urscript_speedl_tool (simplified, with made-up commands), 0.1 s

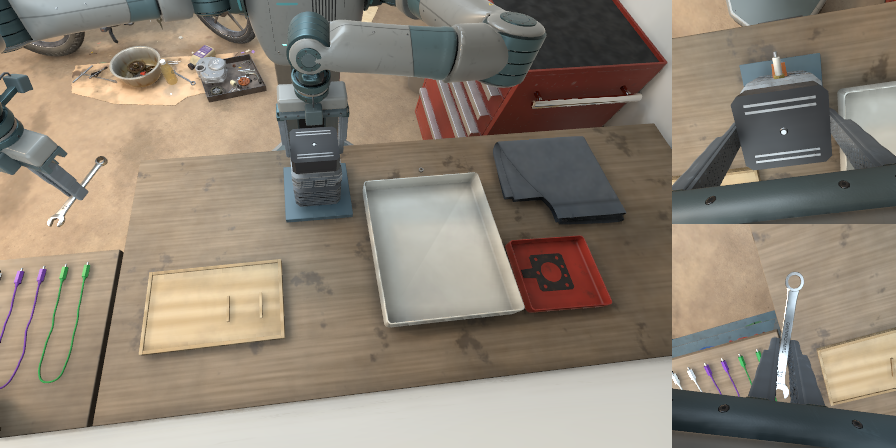R -513 586 356, 0 100 0, 95 0 -31, 13. L -36 614 493, -1 100 0, 99 1 11, 108. Base. Camera 813, 2 90 44, 100 -2 0

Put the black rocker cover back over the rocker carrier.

right: speedl(in_tool([0.000, 0.000, 0.000, 0.00, 0.00, 0.00]), a=5)
right: rq_move(255)
left: speedl(in_tool([-0.003, 0.001, 0.018, 0.00, 0.00, 0.00]), a=5)
left: rq_move(72)
set_base([0.000, 0.000, 0.00])
